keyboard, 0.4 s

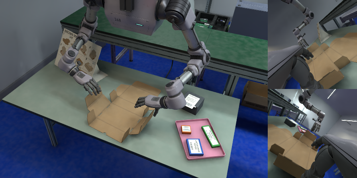R -237 951 1098, 31 94 -13, 79 -33 -51, 93, tips 16 -5 124, 25 101 126, 5 103 125, -16 104 122, -39 99 105. L 89 951 941, -31 94 13, 79 33 -51, 92, tips 15 6 124, 25 -100 126, 5 -103 125, -16 -104 122, -39 -101 104. Base. Camera 1112, 1 65 76, 100 -1 0

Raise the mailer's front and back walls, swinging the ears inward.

R> a3 r1 s28 i8 l3 x33 thumb 0 14 0 index -1 -13 0 middle 0 -14 0 ring 1 -14 0 little 2 -10 3 L> d3 r1 w29 k8 j3 x32 thumb 0 -14 0 index -1 14 0 middle 0 14 0 ring 1 14 0 little 2 11 3
